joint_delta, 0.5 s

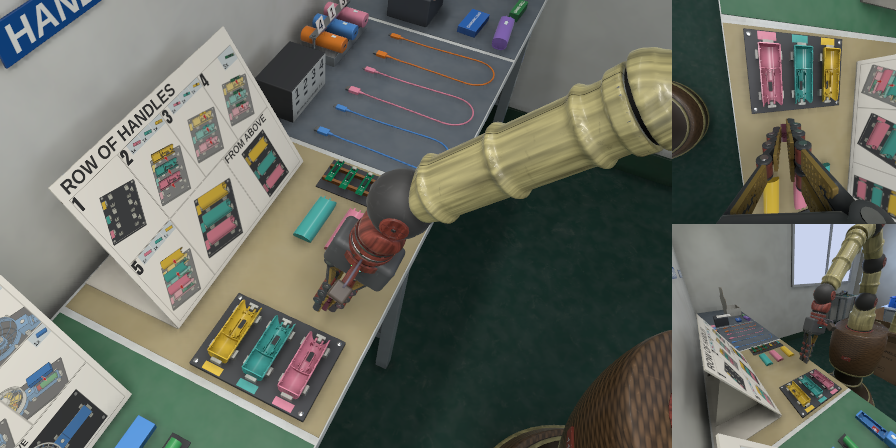R joints 6 8 30 99 -2 25 100, 629 -65 71, 30 -4 -95, 92 -24 30, 8. Torso joints 109. Camera 536 403 864, 11 -61 -79, -98 -21 2

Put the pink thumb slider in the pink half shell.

R428632442367513732562499
